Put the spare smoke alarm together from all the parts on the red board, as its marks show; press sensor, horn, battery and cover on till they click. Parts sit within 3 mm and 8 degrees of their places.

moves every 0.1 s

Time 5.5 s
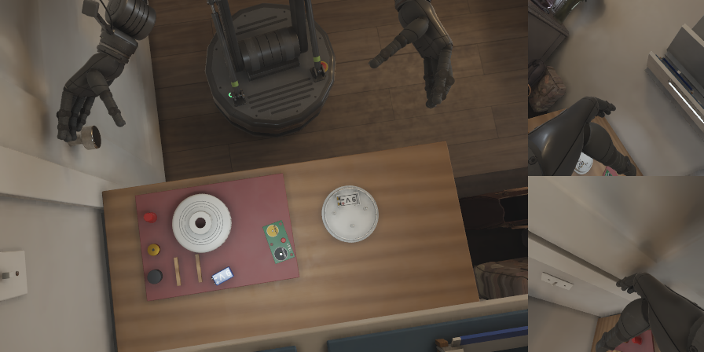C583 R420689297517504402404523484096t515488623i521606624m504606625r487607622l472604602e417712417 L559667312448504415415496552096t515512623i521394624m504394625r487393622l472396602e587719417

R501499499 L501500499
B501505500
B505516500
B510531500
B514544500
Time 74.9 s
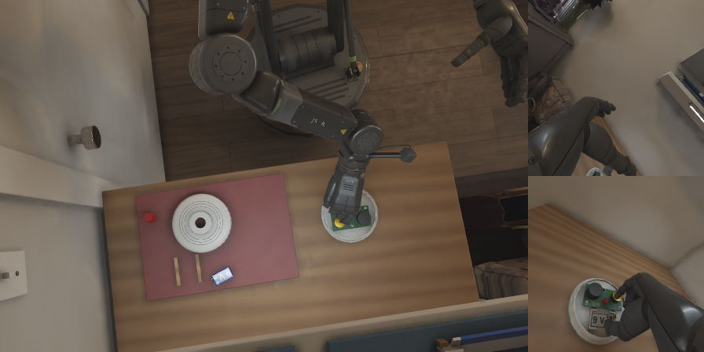C583 R547744264505599485478486403025t515519624i515576625m507543574r490540566l479539560e482666317 L593667312448504415415496552096t515512623i521394624m504394625r487393622l472396602e621719417

R499498499
R500494499i500497500
R500491500i500497500
R500489501i500499500
R500492502i500501500
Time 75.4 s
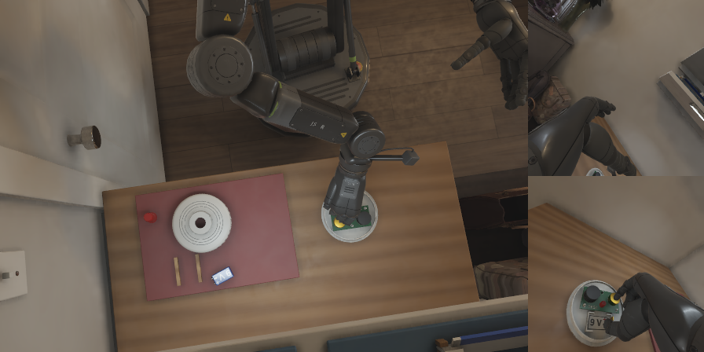C583 R547741264505599488478489403024t515519624i515572625m507543574r490540566l479539560e481664316 L593667311448505415415496552096t515512623i521394624m504394625r487393622l472396602e621719417

hold
hold
hold
R499502499
R499505499
R499509500
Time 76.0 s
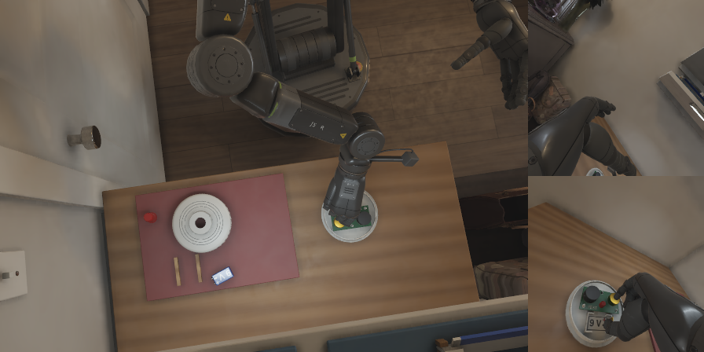C583 R547742263505599488478489403024t515519624i515574625m507543574r490540566l479539560e481665317 L593668311448505415415496552096t515512623i521394624m504394625r487393622l472396602e621719417

R499512502
R499515504e504506502
R498520506e505508502
R498521505i500500501
R498519504
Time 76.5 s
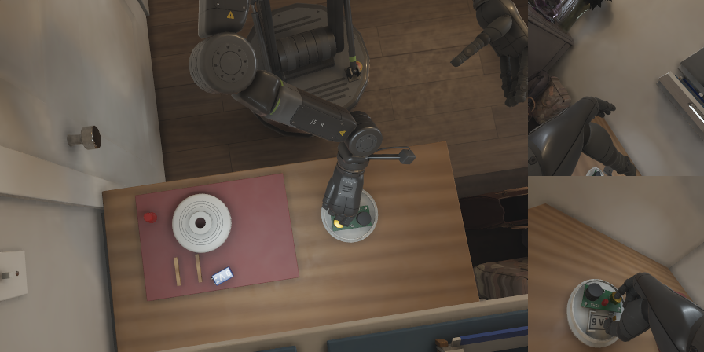C583 R547744263505599484478485404025t515519624i515576624m507543574r490540566l479539560e482666317 L593667313448504415415496552096t515512623i521394624m504394625r487393622l472396602e621719417

R498512502
R498504500i501497502
R499499499i501496501
R500495499i501496501
R500492500
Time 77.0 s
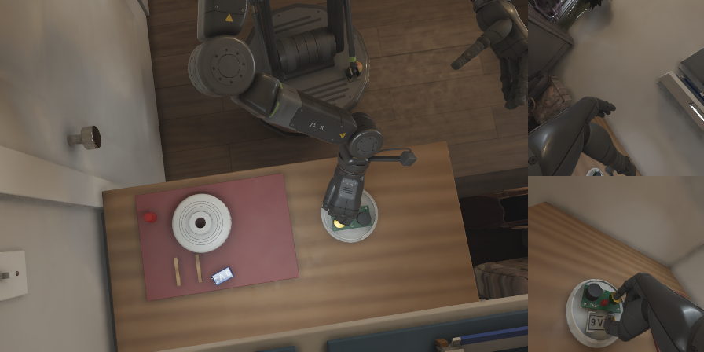C583 R547744263505599487478488403024t515519624i515573626m507543574r490540566l479539560e482665317 L593668311448505415415496552096t515512623i521394624m504394625r487393622l472396602e621719417

R500490501
R500492501i499501499
hold
hold
Ri500501500
hold
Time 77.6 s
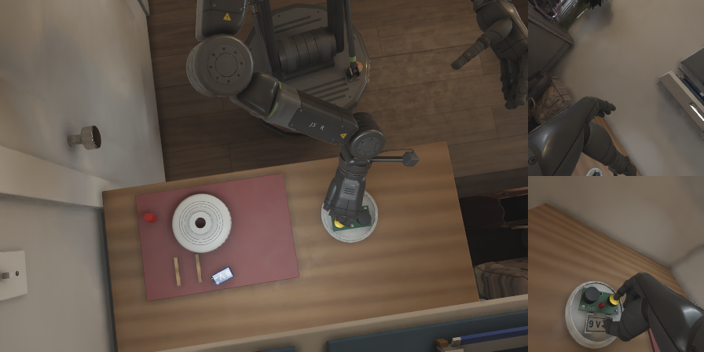C583 R547741263505599488478489403024t515519624i515574625m507543574r490540566l479539560e481664316 L593667311448505415415496552096t515512623i521394624m504394625r487393622l472396602e621719417

hold
R499502501
R499505500
R499510501
R499513502e504505501
R498516504500501500500
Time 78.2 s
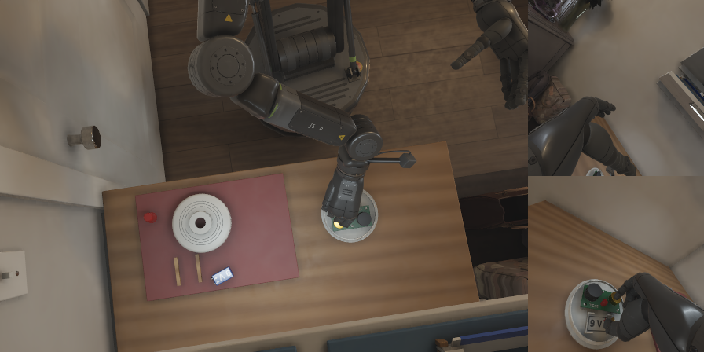C583 R546744262505599487478488403025t515519624i515574625m507543574r490540566l479539560e482666317 L593667312448505415415496552096t515512623i521394624m504394625r487393622l472396602e621719417

R498522506
R498523506
R498521505
R498513502i501496501
R498505500i501495501
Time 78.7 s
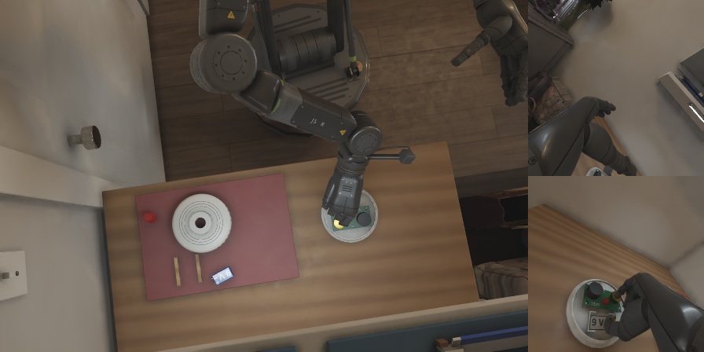C583 R547744263505598483477485404026t515519624i514578625m507543574r490540566l479539560e482667317 L593667313448504415415496552096t515512623i521394624m504394625r487393622l472396602e621719417

R499499499i501494501
R500495499i501494500
R500492500
R500490501e498492498
R500492501i500502500e500492498
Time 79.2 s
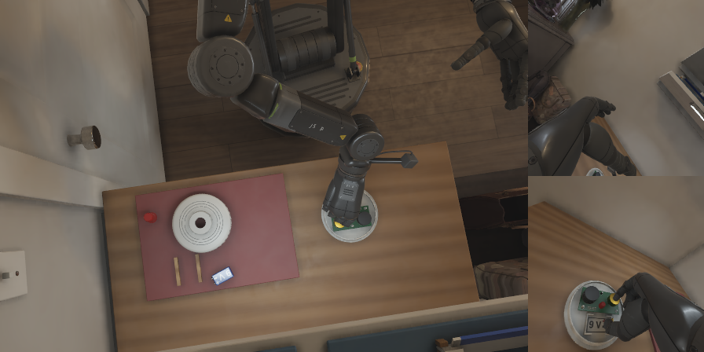C583 R547742262505599487477489403023t515519624i516571626m507543574r490540566l479539560e481664316 L593668311448505415415496552096t515512623i521394624m504394625r487393622l472396602e621719417

R500496501e500496499
R500498501i499503500
hold
R499497501t500498500i499503500
R495491499500501499500t500493500i500508500
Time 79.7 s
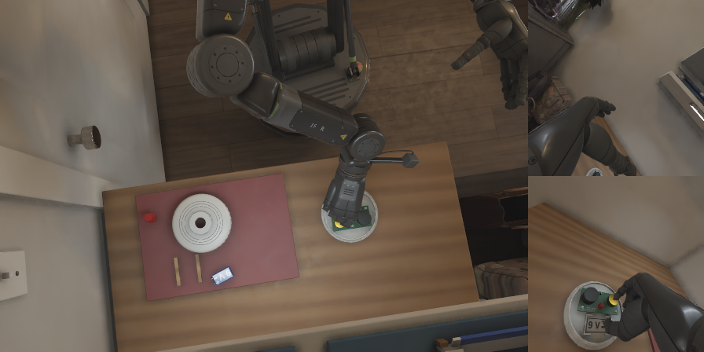C583 R547741262505599488477489403025t515519624i515574626m507543574r490540566l479539560e481663316 L593668311448505415415496552096t515512623i521394624m504394625r487393622l472396602e621719417

R489484496500503498500t500492500i500509500
R476483489500508497500
R464487484500511495500
R455492480499514494500e473494504
R453496479499515493500
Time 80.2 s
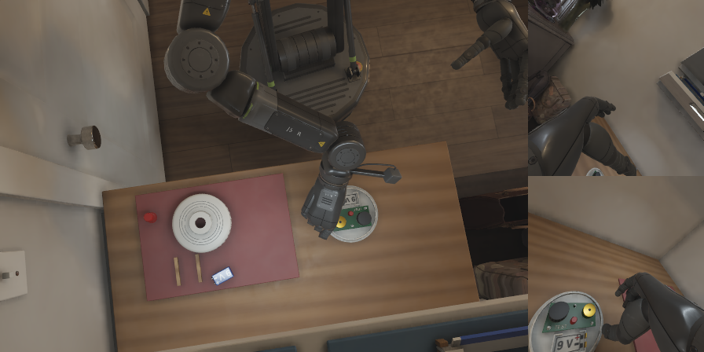C583 R533735256510599486463491408037t515511624i515583626m507543574r490540566l479539560e471660317 L593667311448505415415496552096t515512623i521394624m504394625r487393622l472396602e621719417

R452498477499516493500
R451499478499516494500
R452499479498515494500e480499507
R452498479497515494500e482497506
R453498478497516494500
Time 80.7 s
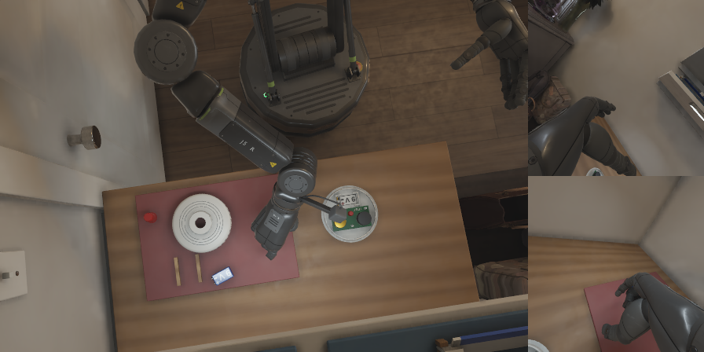C583 R508734243517597480437495422037t515511624i515583626m507543574r490540566l479539560e460660320 L593667311448505415415496552096t515512623i521394624m504394625r487393622l472396602e621719417

R453499479497516494500
R453499479497516494500
R453501479496515494500
R456502479496515495500e499503502
R460506481496514496500e505504499
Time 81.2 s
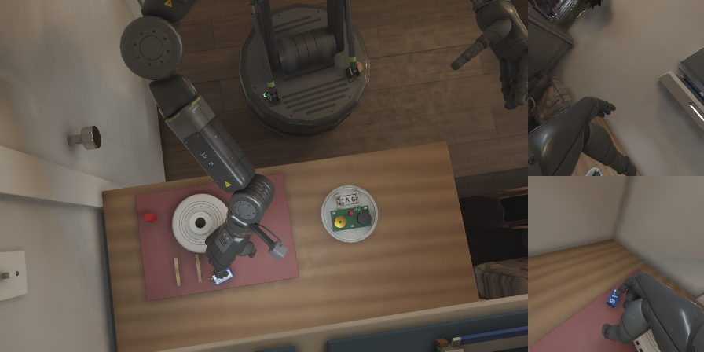C583 R483735231520593470418499443037t515511624i515583626m507543574r490540566l479539560e455662323 L593667311448505415415496552096t515512623i521394624m504394625r487393622l472396602e621719417

R473509485497510497500
R484512490498506498500
R495507495
R498502499499501501500
hold
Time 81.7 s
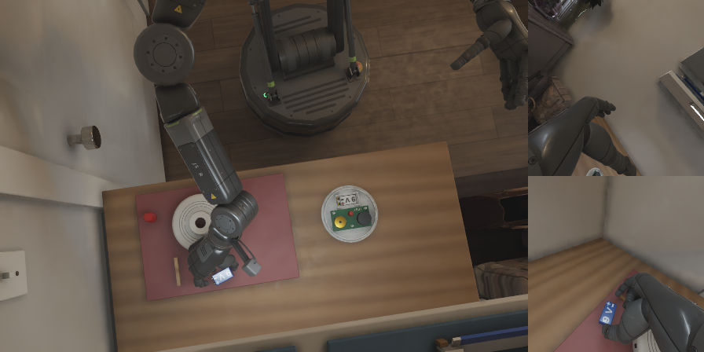C583 R474740225520591465412501452037t515511624i515583626m507543574r490540566l479539560e459665322 L593668311448505415415496552096t515512623i521394624m504394625r487393622l472396602e621719417

hold
R501502501
R502506500
R502508500
R502507500500501500500
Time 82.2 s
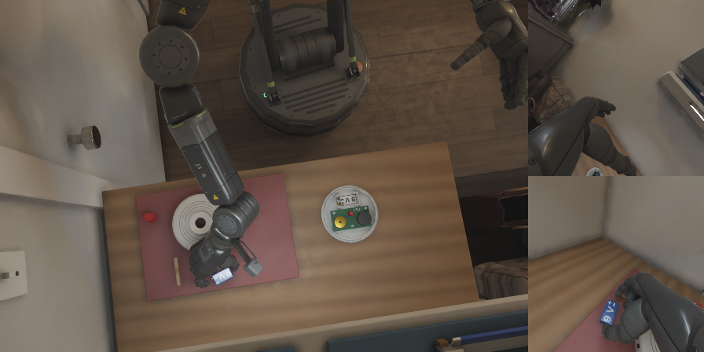C583 R475742225519591464412500452037t515511624i515583626m507543574r490540566l479539560e461667322 L593668311448505415415496552096t515512623i521394624m504394625r487393622l472396602e621719417

R502507499
R503507499
hold
R501500501
hold
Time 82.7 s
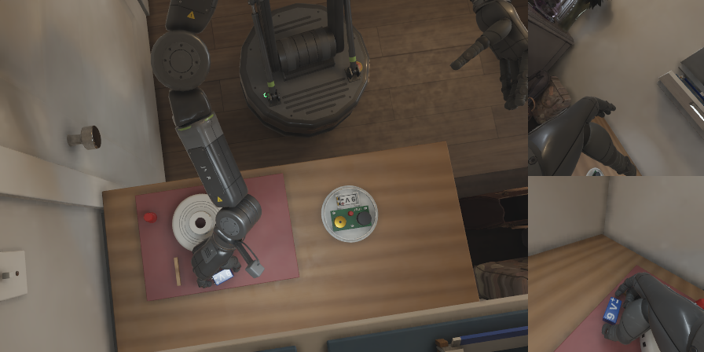C583 R475746224519591464412500453037t515511624i515583626m507543574r490540566l479539560e465669321 L593668311448505415415496552096t515512623i521394624m504394625r487393622l472396602e621719417

hold
Rt500505500i500498500
R501499501t500507500i500495500
hold
Rt500504500i500495500
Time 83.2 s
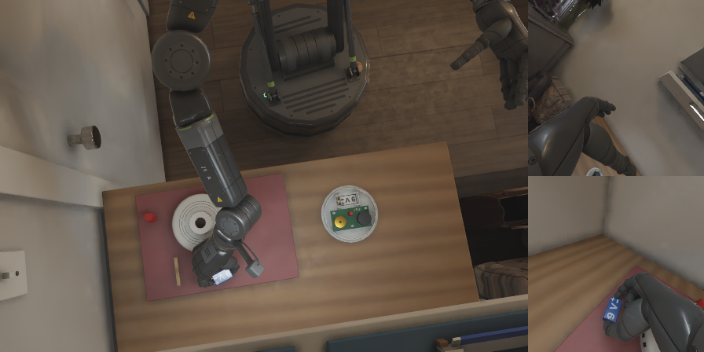C583 R475746224519591464412500453029t515517624i515579626m507543574r490540566l479539560e465669321 L593668311448505415415496552096t515512623i521394624m504394625r487393622l472396602e621719417

R500499501t500503500i500495500
Rt500503500i500494500
Rt501507499i501492499r500500499l500500499
Rt501516497i502485497m500500497r500500497l500500497
R501498502t502523495i503478495
Rm500500497r500500497l501500497
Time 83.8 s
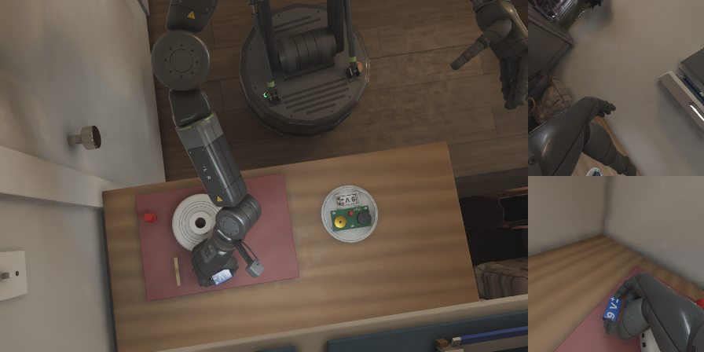C583 R475746224519591464412500453024t515520624i516574625m507543571r490540563l479539557e465669321 L593667311448505415415496552096t515512623i521394624m504394625r487393622l472396602e621719417

R500497501t501524494i502477494m500500497r500500497l501501497
R500494501m500500497r500500497
R501487501t502523494m500500497r500500497l500500498
R504480503m500500497r500500497l500500498
R515474509500502500500
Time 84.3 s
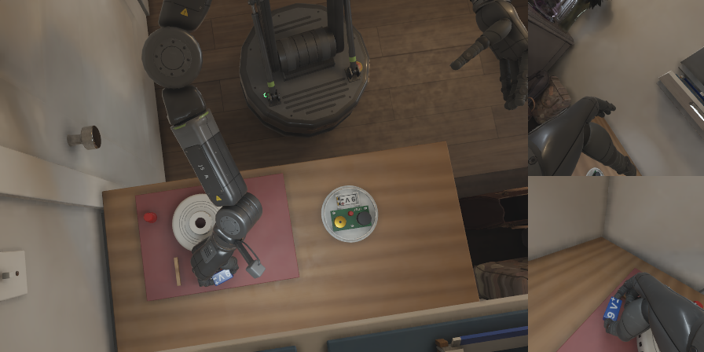C583 R476740225519591464412500453023t515520624i514574625m507543567r490540559l479540554e462667322 L593667311448505415415496552096t515512623i521394624m504394625r487393622l472396602e621719417

R526473516500504500500m500500497r500501498l500501498e491484499
R538478522500504500500e498487497
R542486526500505500500e505494496
R547492528500506500500m500501498r499501499l500501499e513501495
R547496528500506500500e518503494
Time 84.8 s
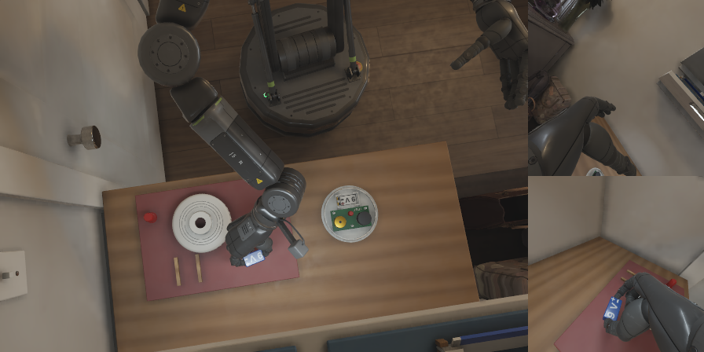C583 R496732237516591462408500462024t515520624i514574625m507544563r490541557l478541552e462662320 L593668311448505415415496552096t515512623i521394624m504394625r487393622l472396602e621719417

R547498528500506500500e522504494
R548499529500506500500t501523494m500501500r500501499e526505494
R547499529500506500500e529506494
R548499529501506500500e532507495
R547499528501506500500e535507496
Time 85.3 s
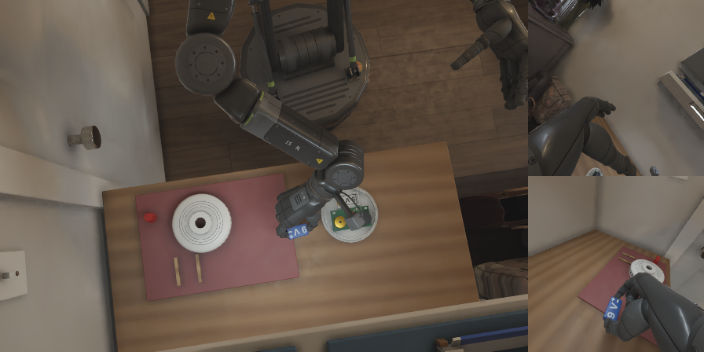C583 R521732251511591461404500472024t515520624i514574625m507545563r490542556l478541551e475665317 L593668311448505415415496552096t515512623i521394624m504394625r487393622l472396602e621719417

R547499528500506500500r500501499e537508498
R546500528500506500500e538508500
R545503527500506500500e540509503
R542507525500505500500e540510505
R539511524500505500500
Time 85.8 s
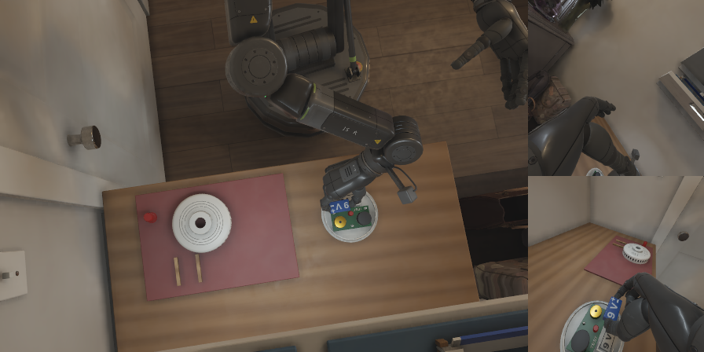C583 R544735265507591460402500482024t515520624i514574625m507545563r490543556l478541551e496669318 L593668311448505415415496552096t515512623i521394624m504394625r487393622l472396602e621719417

R527515517
R516516510500502500500
R505511504
hold
hold
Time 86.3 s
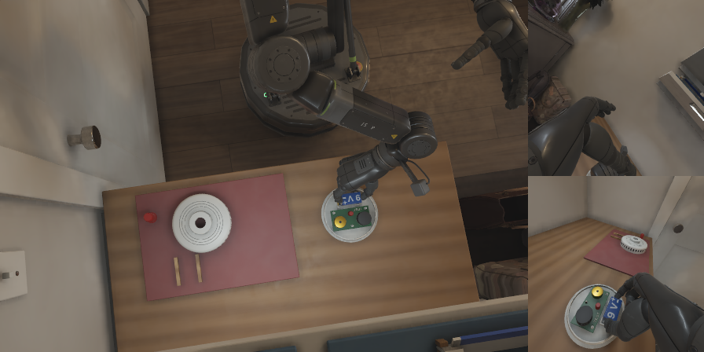C583 R550740269506591460401500485024t515520624i514574625m507545563r490543556l478541551e505674321 L593667311448505415415496552096t515512623i521394624m504394625r487393622l472396602e621719417

R499499501
hold
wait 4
R499502501499499500500
R499504500498499501500
R499506500497499501500
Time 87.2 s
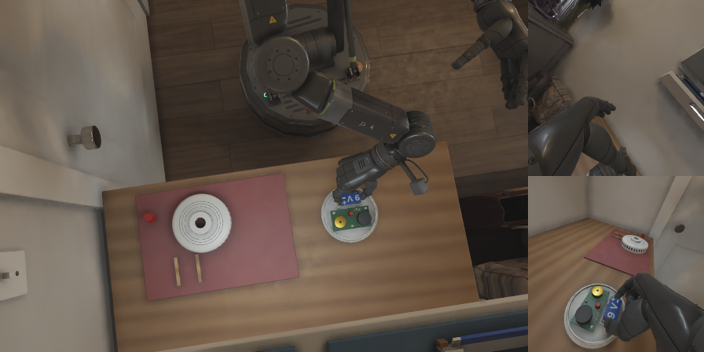C583 R550742269506591459401499484024t515520624i514574625m507545563r490543556l478541551e505675322 L593668311448505415415496552096t515512623i521394624m504394625r487393622l472396602e621719417

R500506501498499501500
R500507502t500523494i504477494
R500506501499499500500
R499503501
R499501501
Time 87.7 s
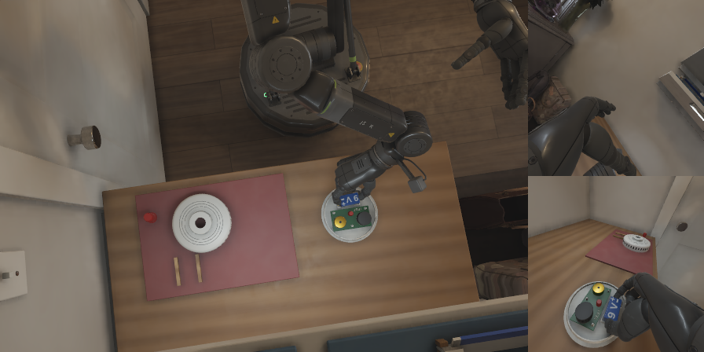C583 R550745269506590457402498483024t514521624i516574625m507545563r490543556l478541551e506677323 L593667312448505415415496552096t515512623i521394624m504394625r487393622l472396602e621719417

hold
hold
R499504501
R498508502
R498512503t502523494
R498515503
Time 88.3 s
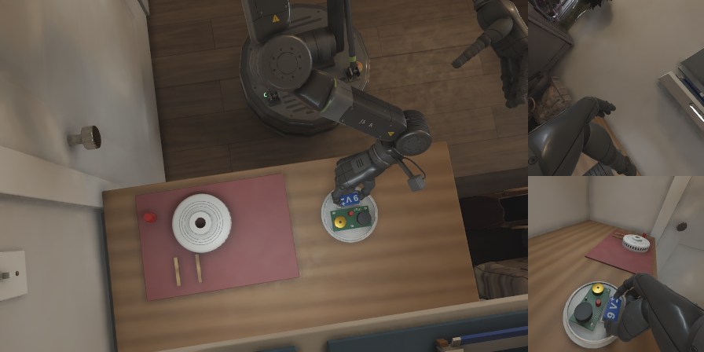C583 R550745269505589456402497483025t514520624i516574625m507545563r490543556l478541551e506677323 L593667312448504415415496552096t515512623i521394624m504394625r487393622l472396602e621719417

R498515502t502523494
R499514501
R499509500
R500504498
R500503498
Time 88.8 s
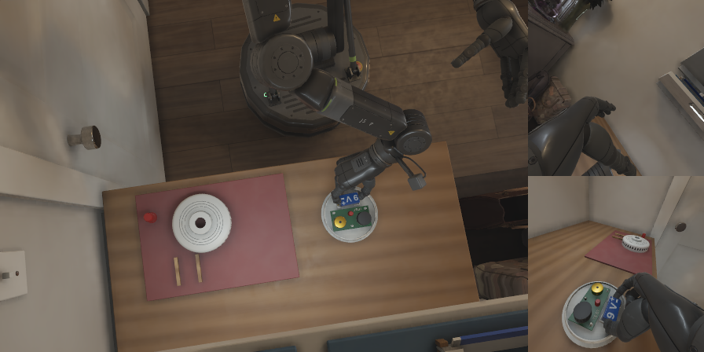C583 R550745269504589456402496483025t515519624i517573625m507545563r490543556l478541551e507677323 L593667312448504415415496552096t515512623i521394624m504394625r487393622l472396602e621719417

hold
hold
R499507501
R499511501e502502501
R498515502
R498518502
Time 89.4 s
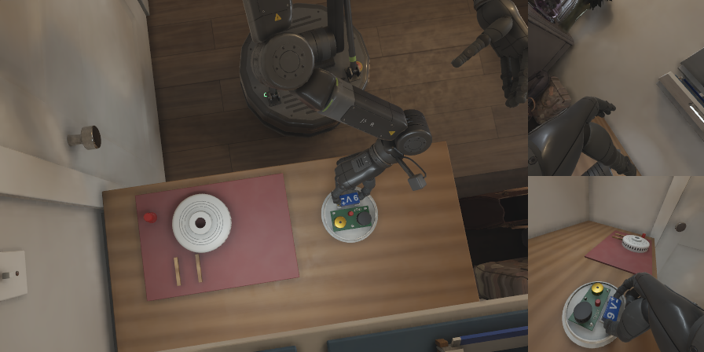C583 R550746269504589455402496483025t515519624i517573625m507545563r490543556l478541551e507677323 L593667312448504415415496552096t515512623i521394624m504394625r487393622l472396602e621719417

R498518502
R499516501
R500510499
R500503497
R500502497
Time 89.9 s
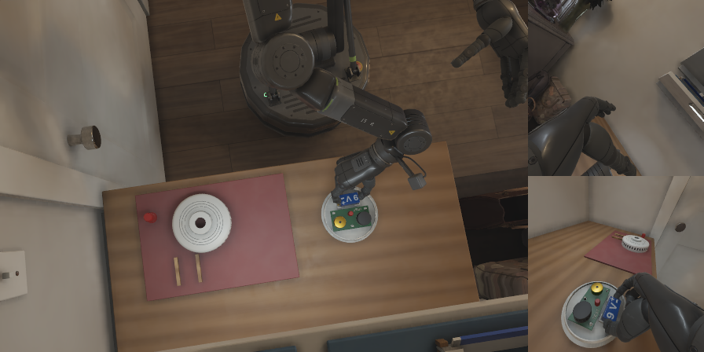C583 R550746269504589455402496483025t516519624i517573624m507545563r490543556l478541551e507677323 L593667312448504415415496552096t515512623i521394624m504394625r487393622l472396602e621719417

R500502498502500498500
hold
hold
R499507501500499500500
R499511502500499502500
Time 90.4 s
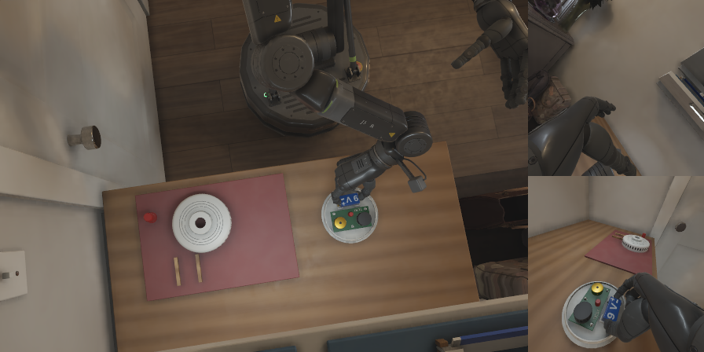C583 R550746269504590456402496483025t515519624i516573624m507545563r490543556l478541551e507677323 L593667312448504415415496552096t515512623i521394624m504394625r487393622l472396602e621719417

R499515503501500502500
R498517503501500502500
R498517503
R498516502
R499509499
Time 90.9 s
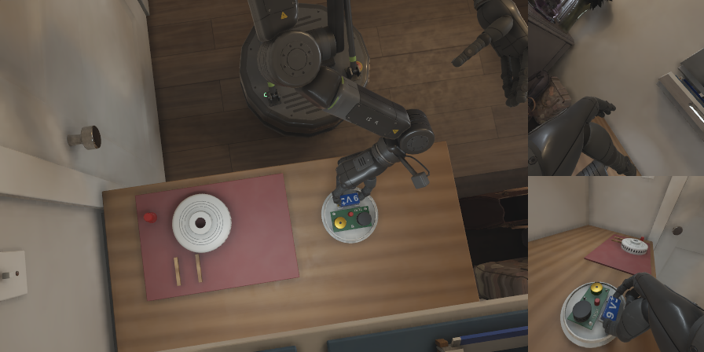C583 R550746269500588453402491483025t517519624i518573624m507545563r490543556l478541551e510678325 L593667312448504415415496552096t515512623i521394624m504394625r487393622l472396602e621719417

R500502498
R500501497
R499501498
hold
R499502501501500499500
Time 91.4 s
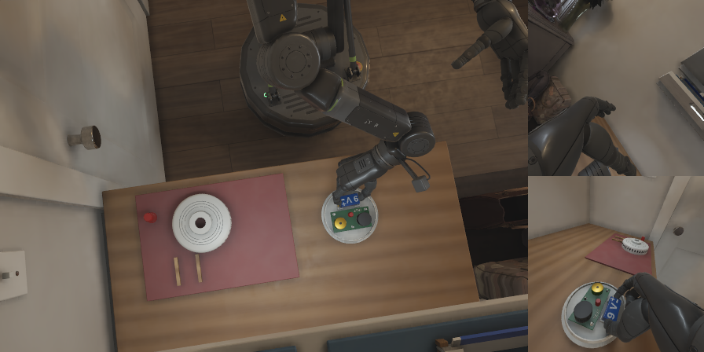C583 R550746268500589455402492483025t515519624i516574625m507545563r490543556l478541551e510677324 L593667312448504415415496552096t515512623i521394624m504394625r487393622l472396602e621719417

Rt502518497i501483497
R499501500t500506499i500494499
Rt500499500i500501500
Rt500499500i500501500
Rt500498500i500502500
R499500501t500498500i500502500
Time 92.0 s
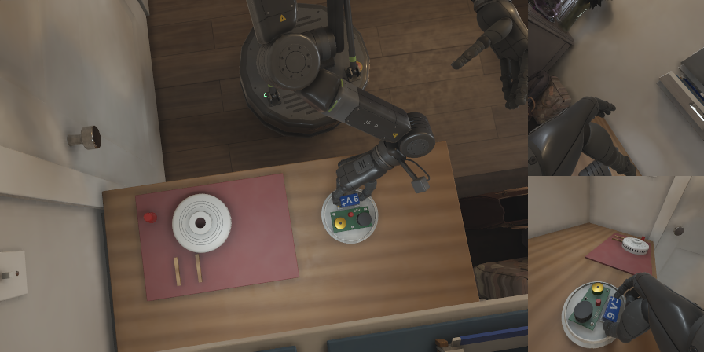C583 R550746268500590456402492483029t515517624i516576625m507545563r490543556l478541551e510677324 L593667312448505415415496552096t515512623i521394624m504394625r487393622l472396602e621719417

R499498502t500497500i500504500
R500491503501498500500t500497500
R500484503503496500500t500498500e492489492
R502484504506493501500t500498500m500499505r500498503l500499503
R503487504508490502500m500498507r500498506
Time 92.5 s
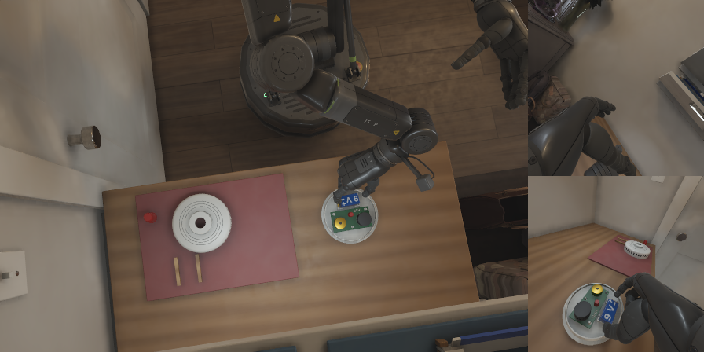C583 R551741270503592462403492475033t515514624i516579625m507544565r490541557l478541553e507674322 L593667311448505415415496552096t515512623i521394624m504394625r487393622l472396602e621719417

R505492505510487503500i499500500m500498508r500499505l501497504
R505495503510486504500m500500506r500500503l501499505
R505498503510486505500i499501501r500500502
R506499503510486505500m499501503r500500502
R507499503510486505500r500500502l500500502
